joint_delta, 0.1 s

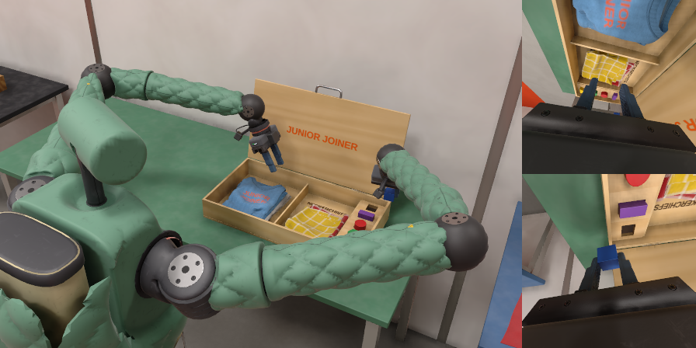R joints 116 60 -124 102 84 -53 35, 863 -412 161, 46 7 -89, -17 99 0, 31. L joints 104 32 -101 105 108 -57 -19, 744 -58 211, 1 -45 -89, 100 4 0, 40. Torso joints 601. Base. Camera -533 -788 1172, 70 44 -56, 52 -85 0

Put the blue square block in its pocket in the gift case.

R488461495497470502590494 L500500500500500500501500 B500500500
